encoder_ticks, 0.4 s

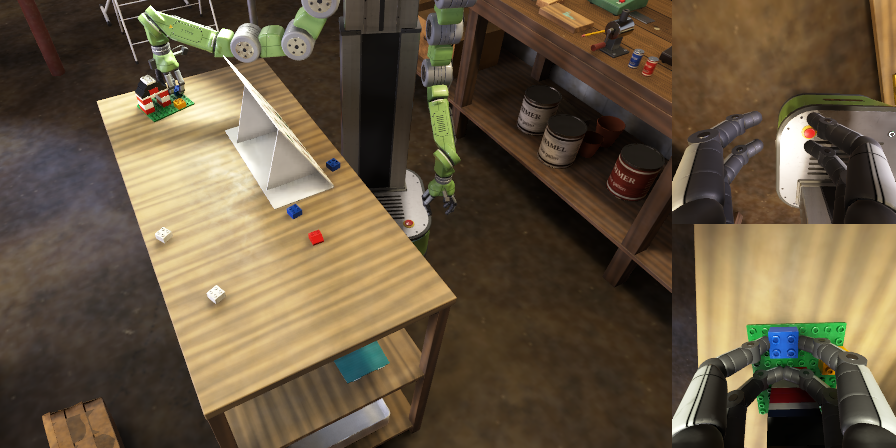R joints 100 28 42 37 128 137 -11, -16 -741 835, 0 0 -100, 78 63 0, 25, tips 19 -20 146, 18 20 146, -18 4 140, -18 -6 141. L joints 3 -21 2 80 160 72 -113, 249 206 442, 0 0 -100, 0 -100 0, 49, tips 18 33 146, 18 -33 146, -18 -33 146, -18 33 146. Torso joints 615. Base. Camera 1634 -222 1865, -68 2 -73, 5 100 -2
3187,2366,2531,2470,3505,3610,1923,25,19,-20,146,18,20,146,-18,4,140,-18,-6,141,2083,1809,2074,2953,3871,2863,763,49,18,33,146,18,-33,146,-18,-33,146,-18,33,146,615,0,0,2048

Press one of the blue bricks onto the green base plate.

3187,2356,2527,2481,3513,3597,1926,10,19,9,132,18,-20,124,-18,-17,128,-18,16,127,2083,1809,2074,2953,3871,2863,763,50,18,33,146,18,-33,146,-18,-33,146,-18,33,146,615,0,0,2048
